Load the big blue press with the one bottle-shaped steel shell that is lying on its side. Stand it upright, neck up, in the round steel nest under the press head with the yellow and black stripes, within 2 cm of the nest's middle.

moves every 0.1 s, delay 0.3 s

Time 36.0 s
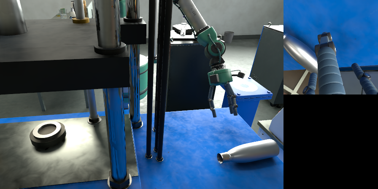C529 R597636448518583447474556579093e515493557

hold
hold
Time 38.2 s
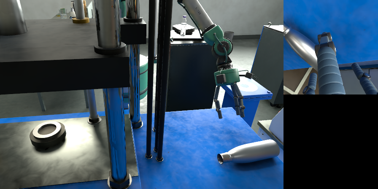C529 R601633440516584448475554580093e519493552

R507498487
R507499487501501500500
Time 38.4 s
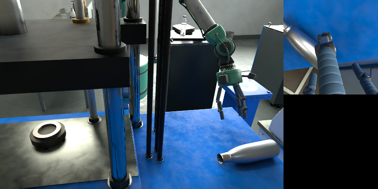C529 R602632438516584449475554581093e520493550

R507499486
R506501486501501501500
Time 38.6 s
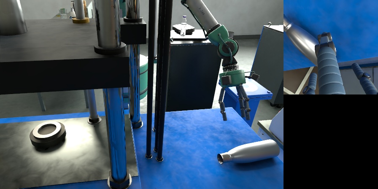C529 R604632435515585449476553581093e522494548

R506501487
R506502488501501500500
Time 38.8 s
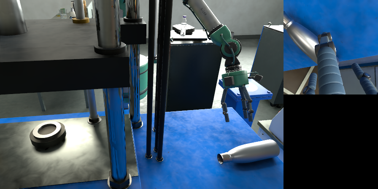C529 R606631432515585450476552582093e523495545

R505503489
R505502489501501500500
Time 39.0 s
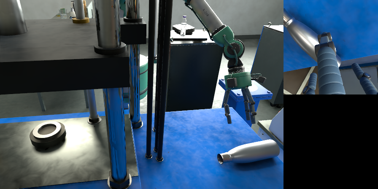C529 R607632429514586450476552582093e525497543

R503504490
R504503490
